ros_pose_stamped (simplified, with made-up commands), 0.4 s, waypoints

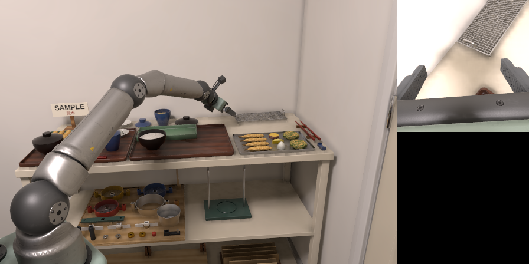R 897 198 912, 83 20 -53, 2 -95 -32, 110. Base. Camera -138 -672 1333, 66 65 -37, 69 -72 -4
pose: {position: {x: 0.8971, y: 0.1984, z: 0.9119}, orientation: {x: -0.872, y: 0.068, z: -0.462, w: 0.149}}
gripper: {position: 0.1100}
base: {forward: 0.0000, left: 0.0000, turn_left: 0.000}

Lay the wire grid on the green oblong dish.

pose: {position: {x: 0.9282, y: 0.2026, z: 0.9070}, orientation: {x: -0.833, y: 0.117, z: -0.486, w: 0.238}}
base: {forward: -0.0001, left: -0.0001, turn_left: 0.000}
